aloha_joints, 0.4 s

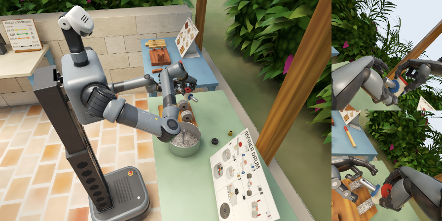R joints 50 37 -53 111 33 -82 55, 588 -13 256, 0 -1 -100, 97 26 0, 35, tips 17 20 124, 26 71 125, 6 72 124, -14 43 56. L joints -3 17 -14 109 99 -21 3, 571 53 227, 26 -96 2, -94 -26 -20, 76, tips 17 0 124, 28 -94 124, 6 -92 125, -13 -40 64. Torso joints 792. Base. Camera 84 -892 1011, 28 68 -67, 92 -39 -2
[-0.048, 0.305, -0.238, 1.901, 1.722, -0.360, 0.050, 0.79, 0.017, 0.000, 0.124, 0.028, -0.094, 0.124, 0.006, -0.092, 0.125, -0.013, -0.040, 0.064, 0.878, 0.645, -0.921, 1.930, 0.583, -1.433, 0.965, 0.36, 0.017, 0.020, 0.124, 0.026, 0.071, 0.125, 0.006, 0.072, 0.124, -0.014, 0.043, 0.056, 0.792, 0.000, 0.000, 0.000]

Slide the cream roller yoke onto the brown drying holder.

[-0.069, 0.431, -0.233, 1.922, 1.641, -0.367, 0.087, 0.98, 0.017, 0.008, 0.124, 0.029, -0.102, 0.125, 0.006, -0.101, 0.125, -0.013, -0.040, 0.067, 0.866, 0.627, -0.941, 1.913, 0.536, -1.447, 1.021, 0.21, 0.020, 0.052, 0.114, 0.025, 0.055, 0.120, 0.006, 0.057, 0.118, -0.013, 0.043, 0.056, 0.793, 0.000, 0.000, 0.000]
